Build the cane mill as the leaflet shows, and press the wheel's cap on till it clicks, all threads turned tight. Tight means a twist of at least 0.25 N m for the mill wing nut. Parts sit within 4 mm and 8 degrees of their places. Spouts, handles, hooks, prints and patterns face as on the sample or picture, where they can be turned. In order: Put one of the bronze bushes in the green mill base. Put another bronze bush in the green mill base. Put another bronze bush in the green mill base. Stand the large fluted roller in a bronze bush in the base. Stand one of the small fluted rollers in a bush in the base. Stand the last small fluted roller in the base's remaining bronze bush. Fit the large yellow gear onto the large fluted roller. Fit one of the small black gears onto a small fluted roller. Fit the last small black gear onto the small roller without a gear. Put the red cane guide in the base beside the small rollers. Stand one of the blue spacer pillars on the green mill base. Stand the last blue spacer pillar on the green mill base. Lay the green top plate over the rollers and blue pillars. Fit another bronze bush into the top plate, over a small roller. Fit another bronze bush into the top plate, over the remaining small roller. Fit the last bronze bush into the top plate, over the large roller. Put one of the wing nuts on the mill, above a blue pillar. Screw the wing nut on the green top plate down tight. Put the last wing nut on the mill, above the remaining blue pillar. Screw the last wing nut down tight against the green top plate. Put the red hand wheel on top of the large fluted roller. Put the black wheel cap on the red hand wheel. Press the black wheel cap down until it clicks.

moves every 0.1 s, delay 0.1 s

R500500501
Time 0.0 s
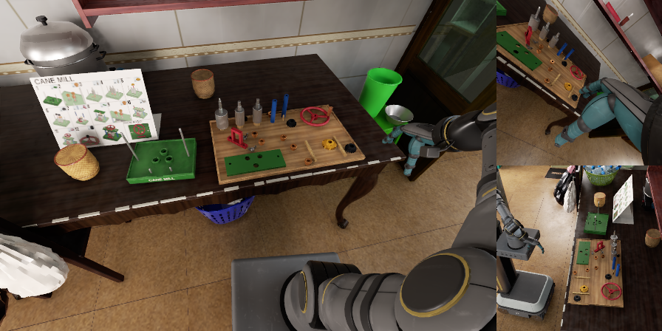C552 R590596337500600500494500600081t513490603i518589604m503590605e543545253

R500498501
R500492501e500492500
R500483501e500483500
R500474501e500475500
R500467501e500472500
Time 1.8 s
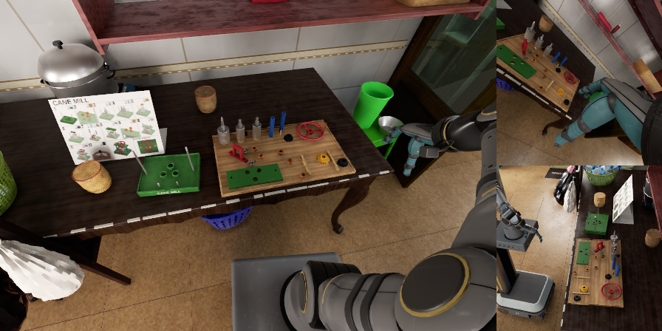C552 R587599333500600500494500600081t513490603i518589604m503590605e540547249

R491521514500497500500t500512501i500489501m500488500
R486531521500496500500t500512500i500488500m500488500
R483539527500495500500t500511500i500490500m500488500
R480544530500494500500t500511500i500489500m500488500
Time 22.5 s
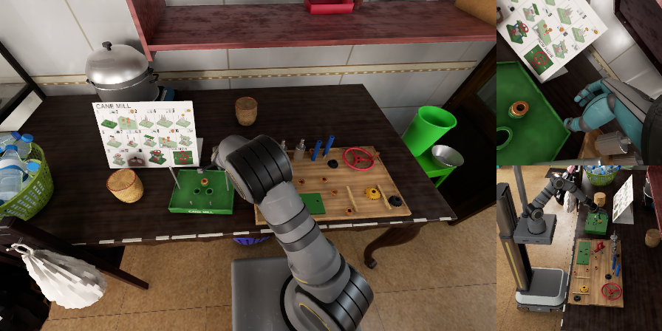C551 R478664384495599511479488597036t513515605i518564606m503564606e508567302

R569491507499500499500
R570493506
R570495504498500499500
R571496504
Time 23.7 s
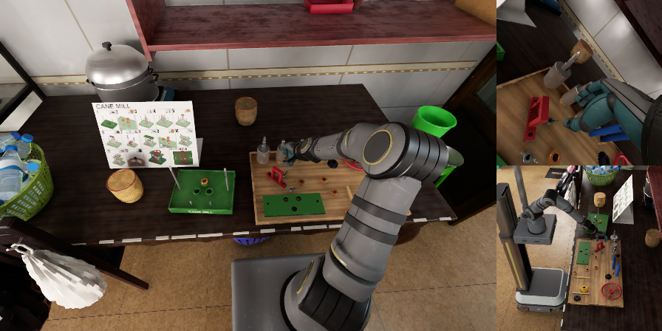C552 R542666385498600506480494598036t513515605i518564606m503564606e558564304

R564526488497501499500
R563529488
R563529488497501499500
R559529490
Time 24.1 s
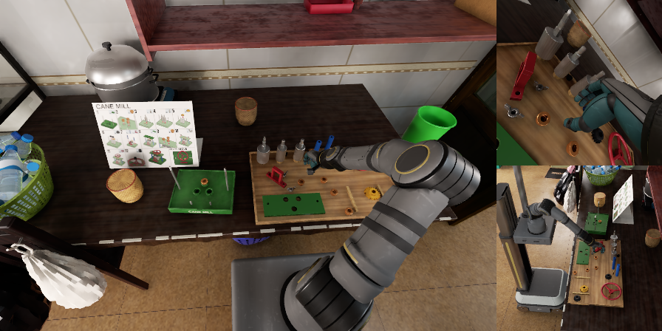C552 R563674381499600503481497598036t513515605i518564606m503564606e573571301

R552527492498501499500
R539524495
R525519498
R512512499499500499500
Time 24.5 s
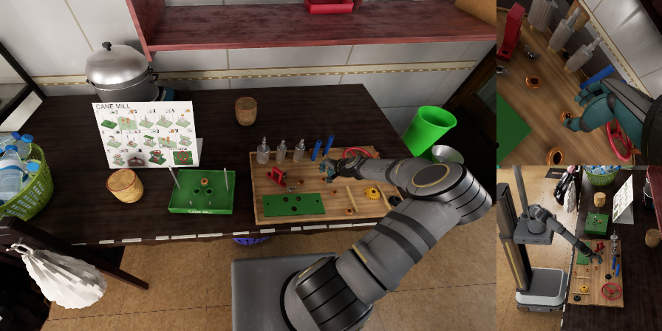C552 R579683379500600501482499598036t513515605i518564606m503564606e584581297

R505506500
R501502500
hold
hold
hold
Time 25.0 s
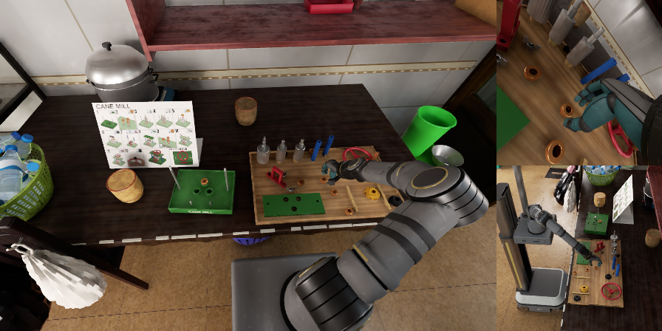C552 R581686378500600500482500598036t513515605i518564606m503564606e585584298

hold
R499500500
hold
hold
R499500501
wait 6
R500501501
R500503503
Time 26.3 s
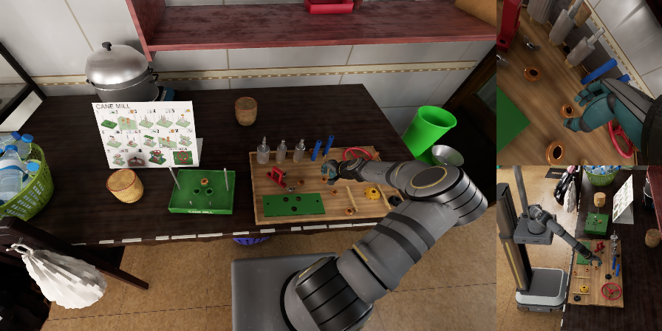C552 R581686379500600500482500598036t513515605i518564606m503564606e585584298

R500507505
R499510507
R499513505500500501500
R499514503
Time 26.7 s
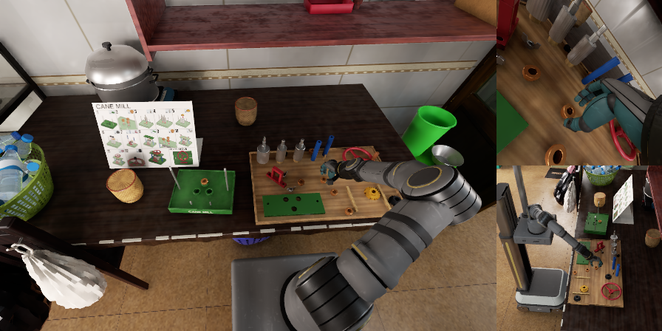C552 R581689380500600500482500598036t513515605i518564606m503564606e585587300

R500512502
R500509501
hold
hold
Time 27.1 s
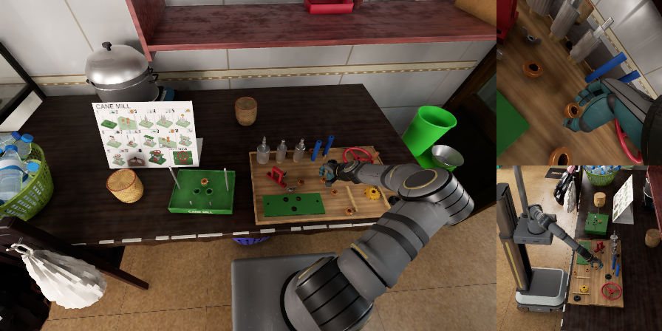C552 R581692381499600500482500598036t513515605i518564606m503564606e586589300

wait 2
Rt500507500i500494500m500494500
hold
Rt500507500i500494500m500494500
Rt500506500i500494500m500494500
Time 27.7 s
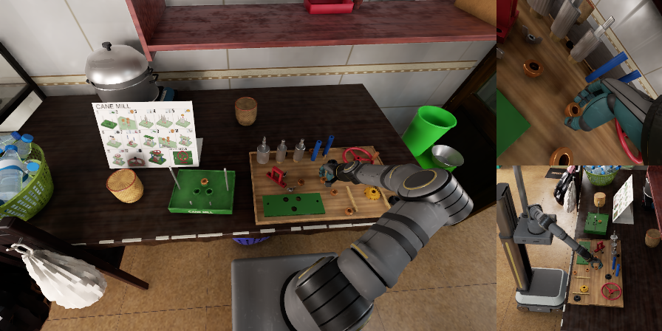C552 R581692381500600500482500598026t513520605i518559606m503559606e586590301

Rt500501500i500494500m500494500
Rt500501499i500498499m500499499
Rt501509497i500494498m500498498
Rt502519495i500491497m500497498
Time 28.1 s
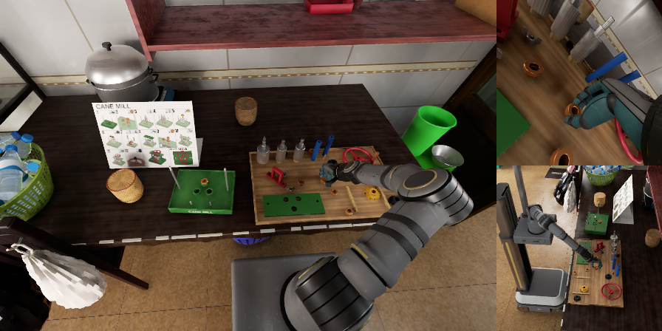C552 R581692381500600500482500598024t513520605i518556606m503556606e586590301

Rt502523493i499487496m500494498
Rt501517495i499490497
Rt501513496i499491497m500494498
hold
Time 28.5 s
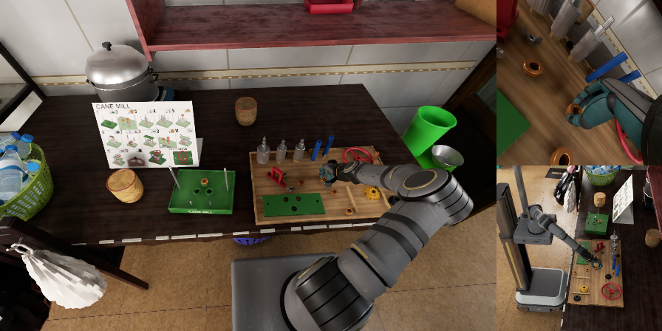C552 R581692381500600500482500598020t513524604i517556605m503557605e586590301

hold
R500497500
R499493500
R494486501
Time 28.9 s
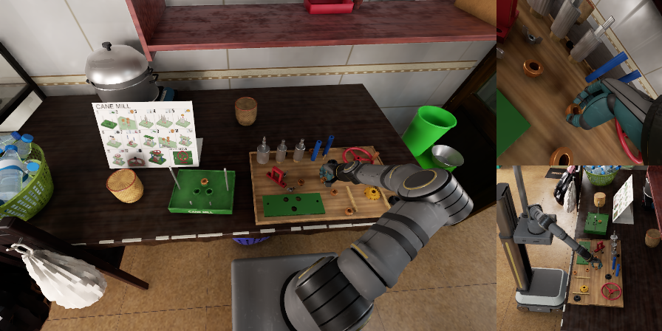C552 R581692381500600500482500598020t513523604i517555605m503556605e586590301

R486479502
R472471504
R459466506
R449465507
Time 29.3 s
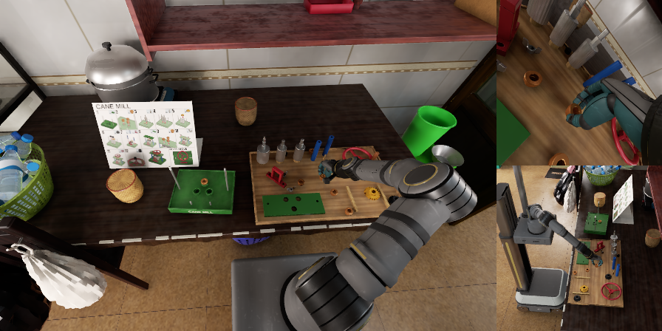C552 R577686381500600500482500598020t513523604i517555605m503556605e583584301

R443467508
R439471509500499500500t500515495i500491497m501494498
R437474509t501517495i500489497
R435477510t501519494i500488497m501493498
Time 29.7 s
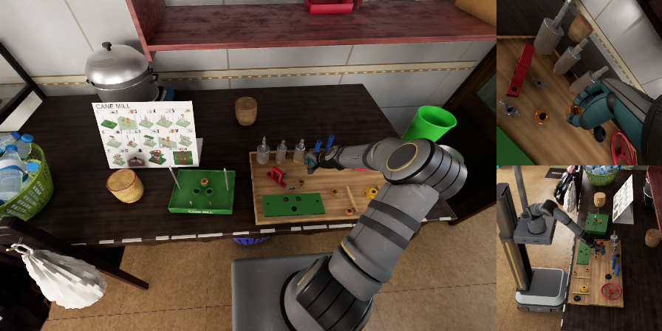C552 R556674384500600500481500598020t513523604i518555605m503556605e566570305

R434479509
R433481510
R433483509m500492497
R433485509t501513497i499492498m500494498
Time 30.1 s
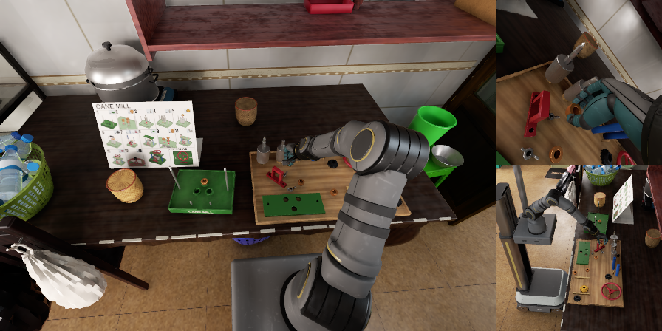C552 R535668387500600500481500598019t512524604i518555605m504557605e547564308

R432487507
R432491504500499500500
R431493501t502514496
R431496497
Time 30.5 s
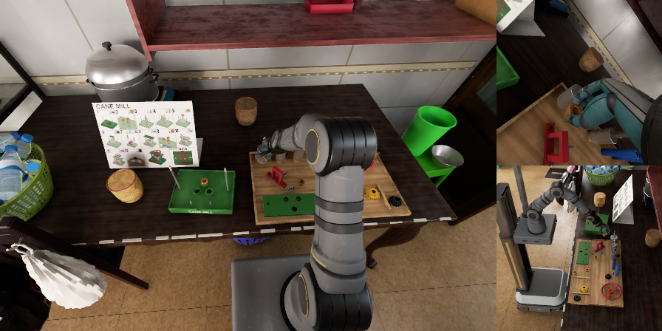C552 R513664390500600500481500598020t512523605i518555606m503557605e528564308

R430498495
R431502491501499500500
R432505486e443515481
R435510480
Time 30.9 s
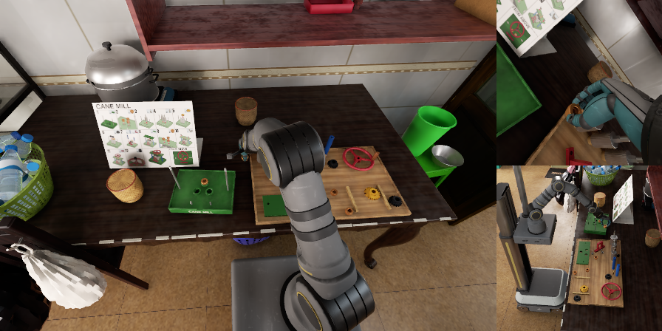C552 R493664389500600500480500598020t513523604i518555606m503557605e514566305

R437513476
R439517472
R441519470500499500500
R443522467
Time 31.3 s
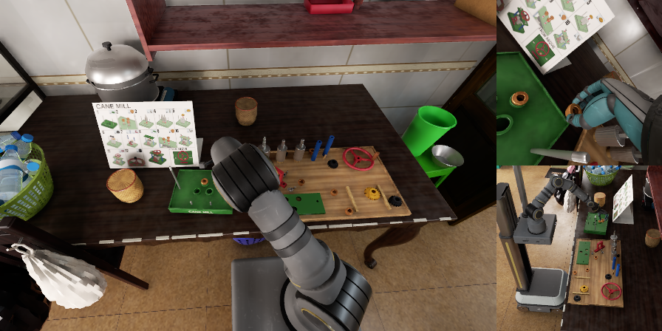C551 R476666382500600500479500598020t513523604i518555606m503557605e501570298

R447523466500499500500
R455525468
R464525472
R477522481
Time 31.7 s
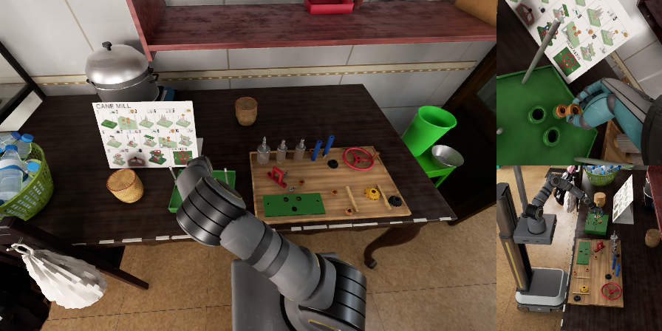C551 R456675370500600500478500598020t513523604i518555606m503557605e487581286

R487516489
R495509495
hold
R501501500
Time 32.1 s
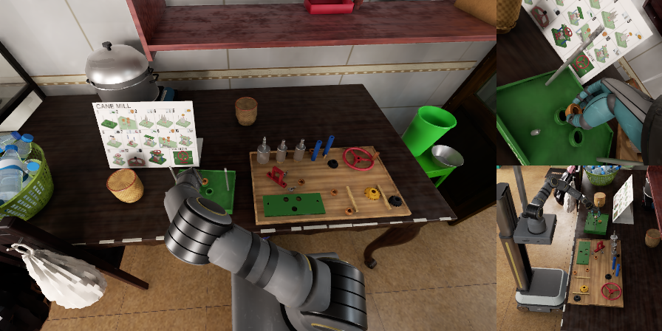C551 R451680366500600500478500598020t513523604i518555606m503557605e484585284

hold
hold
hold
hold
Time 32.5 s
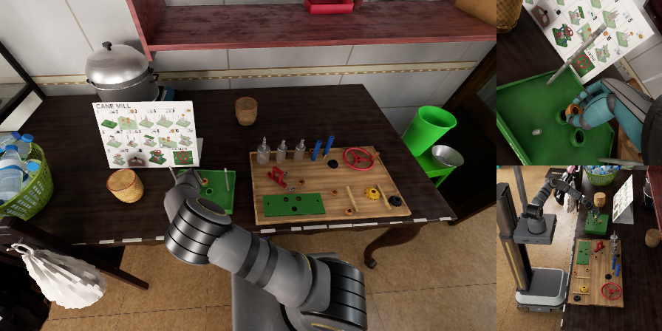C551 R451681366500600500478500598020t513523604i518555606m503557605e484585284

hold
R502499500
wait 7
R500500500498500500500
R500501499495500499500
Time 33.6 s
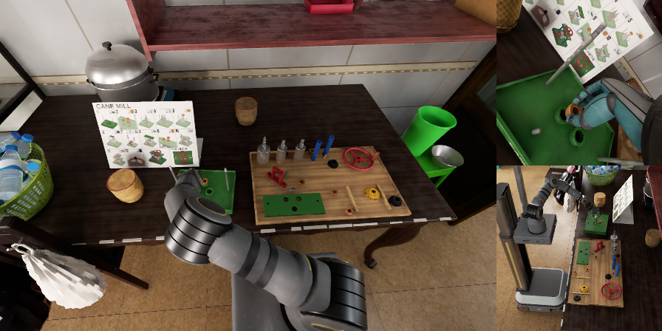C551 R451680366500600500478500598020t513523604i518555606m503557605e484585284

R499502499494500499500
R500503500493500499500
R499503501493500499500
R500504501494500499500
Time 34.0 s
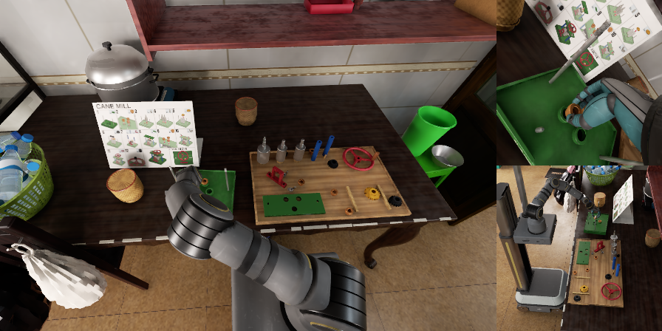C551 R451682365501600493478508597020t513523604i518555606m503557605e485585287

R500503501496500499500
R500503501
R501502502
R501501503
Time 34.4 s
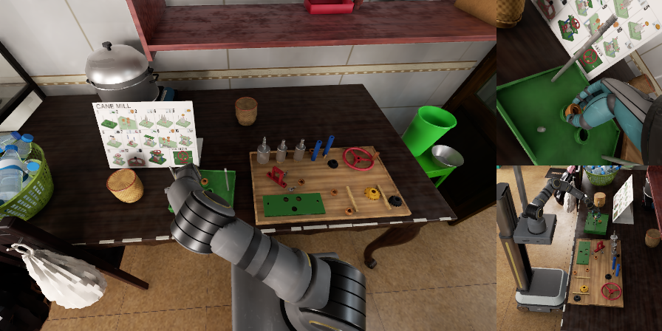C551 R451683365502599489478511597020t513523604i518555606m503557605e485586289

R501501503
R500500503502500501500
R500501501505500501500
R501501499507500502500
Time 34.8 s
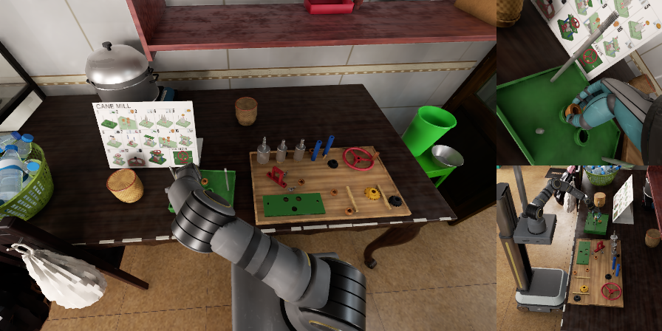C551 R450683366502599490478510597020t513523605i518555606m503556605e485587289

R502502497508500502500t502515496i499491497
R502503496508500502500t503517495i499490497
R502504497t502515496i499491497
R501504498t502517495i499490497m501494498
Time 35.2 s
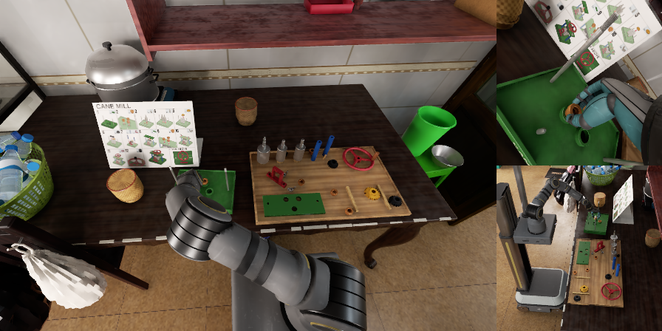C551 R451684366500600499478501598020t513523605i518555605m503556605e484587286

R501504500501500500500t502519494i499489496
Rt502520493m501493497
Ri500488496
hold
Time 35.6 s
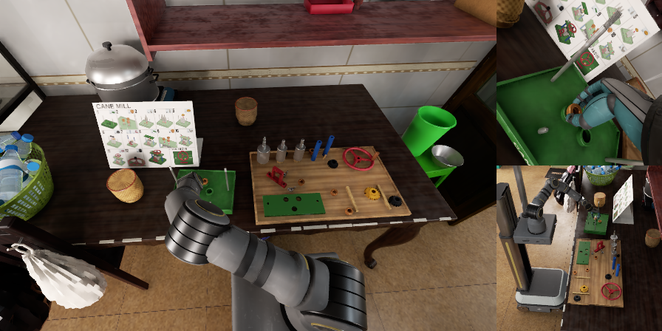C551 R451685365500600501478499598019t514523604i517555605m504556605e483588285

hold
R501500500t500510497i499494498m500497499
R501499500t499500500i499500500m500499500
Rt500499500i499501500m500501500
R501498500t500498500i500501500m500502500
R501496500t500498500i500502500m500502500
R500493500t500498500i500502500m500503500
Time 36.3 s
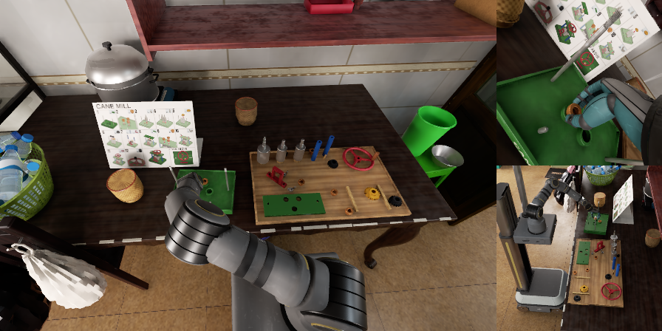C551 R451685365500600501478499598024t514521604i517557605m504558605e483587285

R500491500t500497500i500504500m500503500
R501491500t500497500
hold
R501496501t499498500
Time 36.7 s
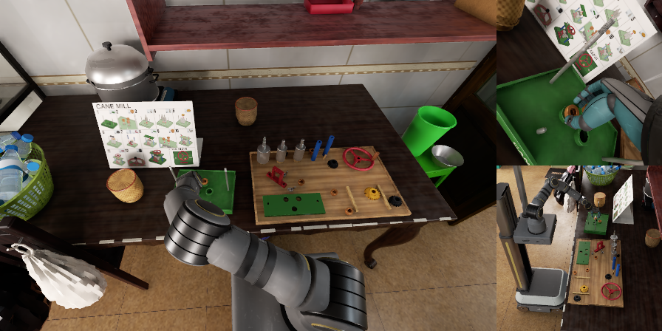C551 R451682365500600501478499598029t514519604i517560605m504561605e484586284

Rt499499500
hold
hold
R503500495504500503500t500503500i500497500m500497500
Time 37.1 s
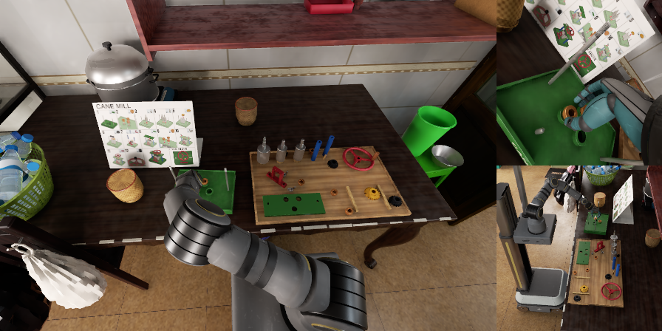C551 R451681365500600501478499598031t513517604i517561605m504561605e484586284

R504501491508500505500t500505500i500495500m500495500
R505501489510500505500i500495500
R505501490510500504500t500505500i500496500m500496500
R504501494t500509498i500494498m500497499
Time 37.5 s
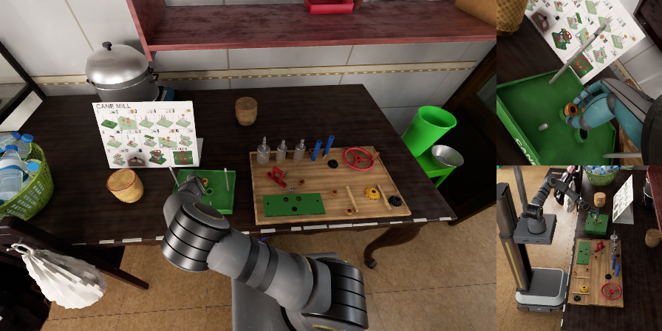C551 R451682363495600509478491597023t513521604i517557605m504557605e484584282

R503502497503500502500t500501500i500498500m500498500
R502504500501500501500t500506498i500495499m500498499
R501506500t501513495i500491497m500495498
R500508500t500498501i500502501m500500501
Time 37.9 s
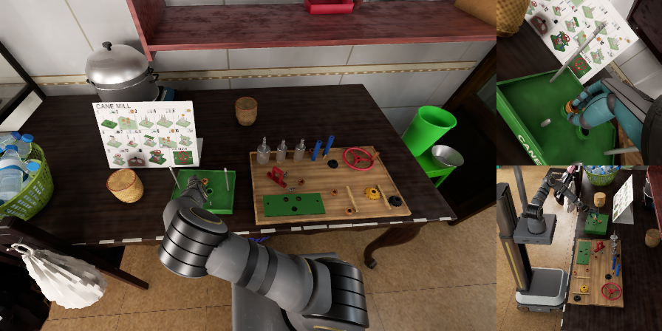C551 R452683362493599513479486597014t513527603i517552605m504554605e483584280

R500510500m500501501
R501513500t499491503m500503502
R501515500i501505501
R502513500m500503502
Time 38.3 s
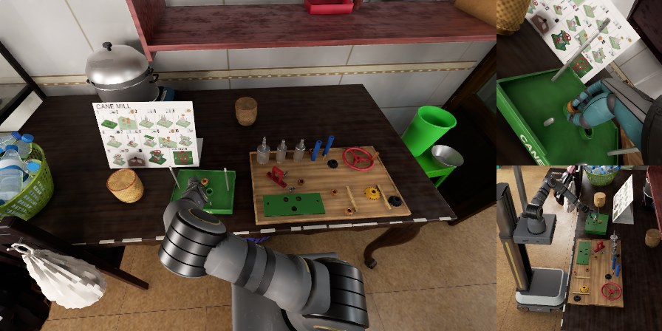C552 R447686362493599514479485597015t513525604i517552605m504553604e477588280

R501512500i501505501
R501508500i501506501m499504503
R501503499i501507502m499505503
R501499499
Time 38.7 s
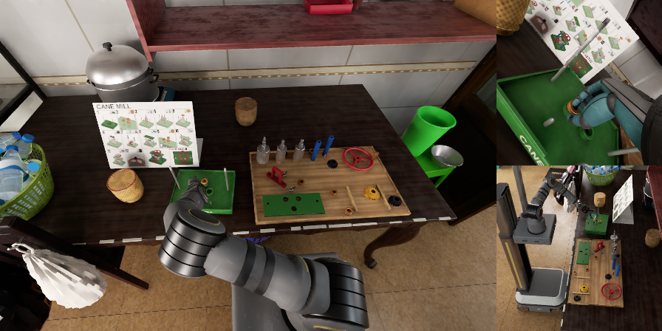C552 R448687362493599514479484596016t513524604i518553605m503553604e478589280

R502496500m499506503
R502496501i500503501m500505503
R502496501i499498499m500504502
Ri499496499m500499499
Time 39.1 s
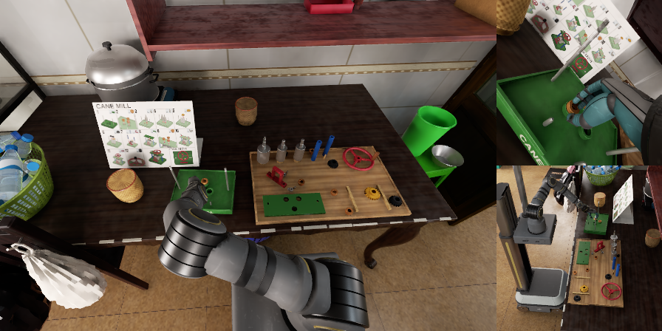C551 R452684362493599513479486597022t513524604i518559606m503558607e483585280

Rm500497498
hold
hold
R501496501t500494500i500506500m500505500
R502491503t500491500i500509500m500509500
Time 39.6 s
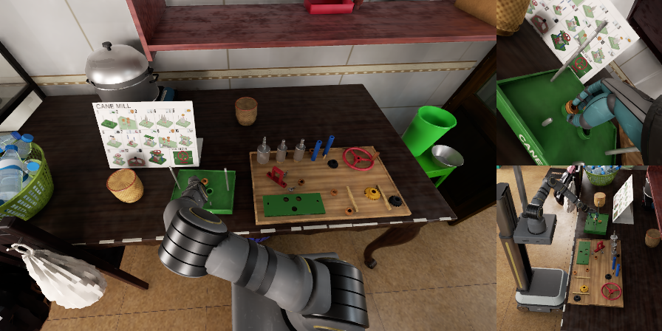C551 R452683362493599513479486597019t513524604i517555605m503555605e483585280

R506482510500499500500
R512473518499498500500
R522468528498497499500
R532466536497496499500
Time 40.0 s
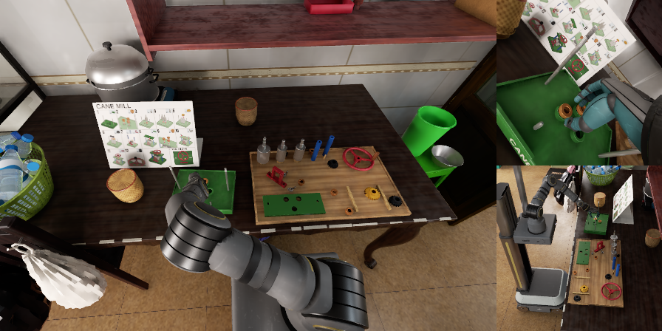C551 R454679364493599513478486596035t513516604i518563605m503564605e485581282

R541469539497495498500t500499500
R548472540498495499500
R553477537498495499500
R557481534498495499500
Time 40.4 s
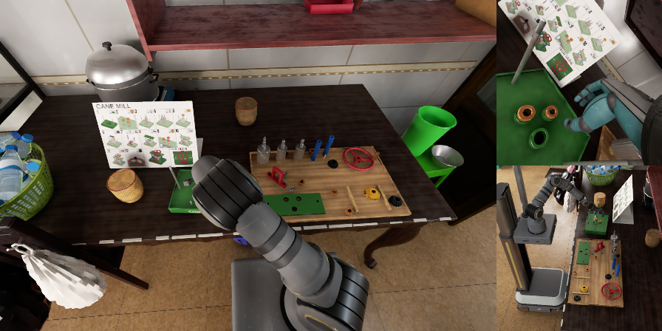C551 R467668378495599509472490595037t512515604i518564605m503564605e503568298

R560485529497495499500
R564489523498496499500
R567494517498496499500
R569498511498497499500
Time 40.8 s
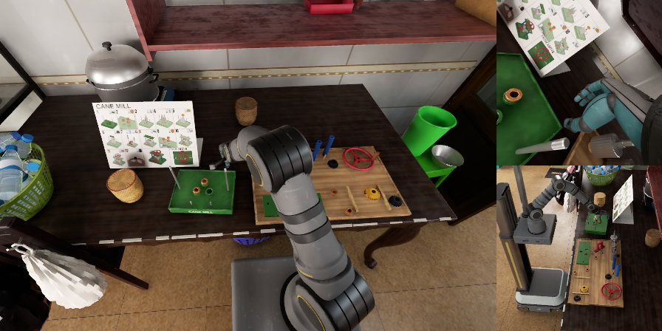C551 R484663386496600506467493594037t512515604i518564605m503564605e519565306

R570501506498497499500
R569503502498497499500
R569505496498497499500
R569508492498497499500
